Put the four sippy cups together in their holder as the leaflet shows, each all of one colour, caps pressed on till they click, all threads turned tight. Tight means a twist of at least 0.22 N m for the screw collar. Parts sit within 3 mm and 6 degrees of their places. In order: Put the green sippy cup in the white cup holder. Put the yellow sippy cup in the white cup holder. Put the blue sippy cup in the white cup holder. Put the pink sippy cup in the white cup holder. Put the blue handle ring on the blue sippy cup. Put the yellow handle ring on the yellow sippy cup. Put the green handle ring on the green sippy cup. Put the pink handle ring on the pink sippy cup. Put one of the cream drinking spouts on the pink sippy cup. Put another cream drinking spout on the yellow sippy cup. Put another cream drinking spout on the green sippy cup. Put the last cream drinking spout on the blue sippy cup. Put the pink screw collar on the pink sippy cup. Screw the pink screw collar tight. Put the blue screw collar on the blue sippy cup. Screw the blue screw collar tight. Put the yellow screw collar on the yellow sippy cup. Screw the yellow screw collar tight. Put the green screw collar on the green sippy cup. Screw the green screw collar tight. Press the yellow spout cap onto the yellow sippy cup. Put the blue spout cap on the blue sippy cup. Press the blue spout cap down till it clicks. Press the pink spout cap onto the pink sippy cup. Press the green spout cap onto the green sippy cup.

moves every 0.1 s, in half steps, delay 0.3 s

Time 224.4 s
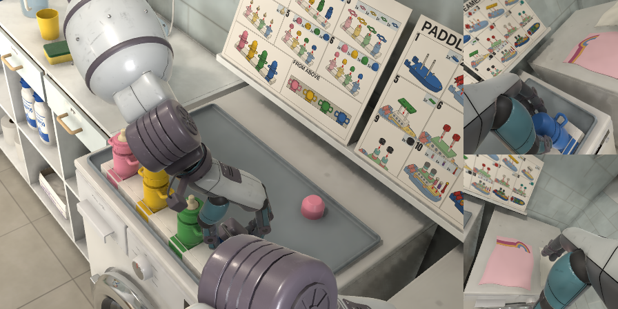C542 R537653330500600500597500526119t521486652i530630654m506630654e436622238 L509697415497600500403497475037t521471653i534413654m508414654e423598497

L502510501t503467490i498517496m500516495
L500502500
L500496500
L500490500
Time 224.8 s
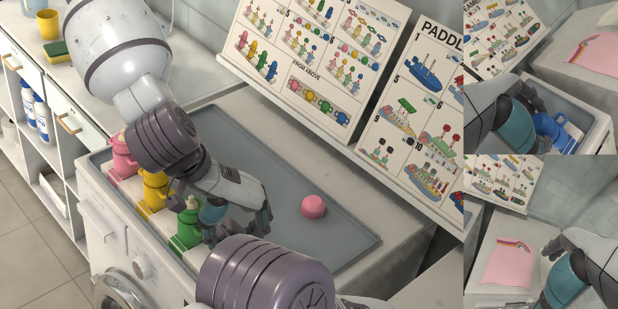C542 R537654331500600500597500526119t521486652i530630654m506630654e436622238 L509697415497600500403497475037t521471653i534413654m509414654e423598497

L500490500
Lt503469490i498516496
hold
hold
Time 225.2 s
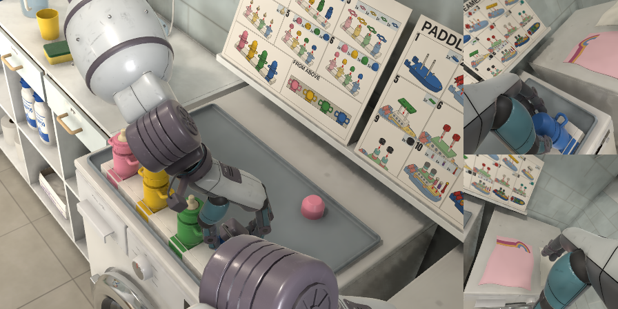C542 R537654331500600500597500526119t521486652i530630654m506630654e436622238 L509696415496600500403497475037t521471653i534412654m509414654e423597497

L500504500t502477494i498512497m499512496
L500508500t501492499i499504499m500504499
Lt500501500i500499500m500499500
hold
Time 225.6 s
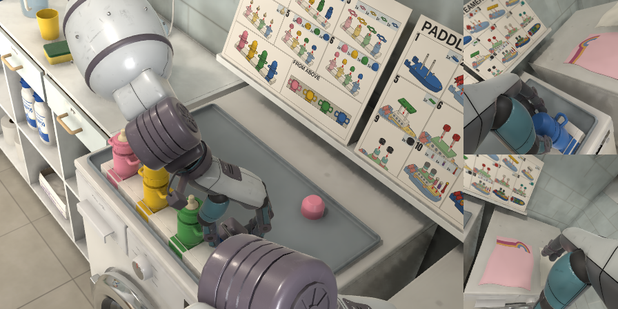C542 R537653331500600500597500526119t521486652i530630654m506630654e436622238 L509696415497600500403497475037t521471653i535412654m509414654e423597497

Li500499500m500499500
Lt500500499i500499500m500499500
Lt500502500i500497500m500497500
Lt500507500i500493500m500493500
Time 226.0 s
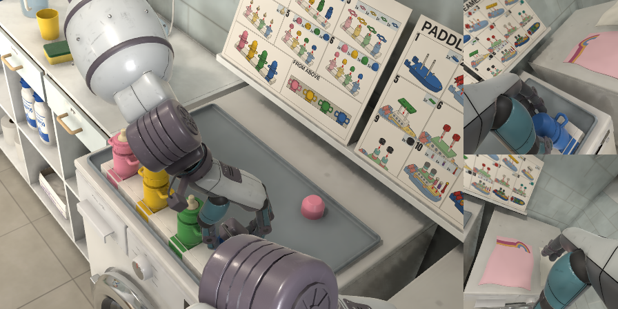C542 R537654331500600500597500526119t521486652i530630654m506630654e436622238 L509697415496600500403496475042t521474653i535411655m509412655e423598497

Lt500510501i499491500m500490500
L500494500i499492500m500492500e498490499
L501472503i499497500e494478501
L506448506i500499500e489464502
L521442526501494498500e488472507
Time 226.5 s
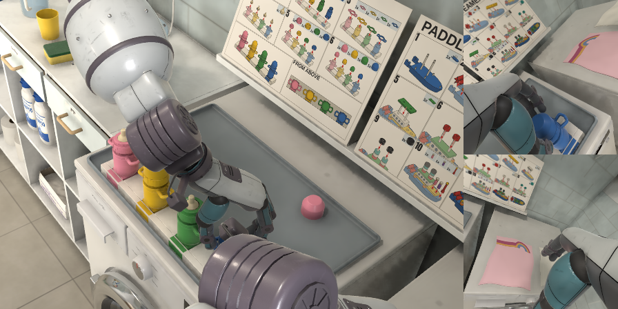C542 R537654331500600500597500526119t521486652i530630654m506630654e436622238 L509697415496600500403496475055t521480653i535404655m509405655e423598497

L544446546501488498500e488476507
L558492565500482500500
L570522575501480498500
L570554579501480498500
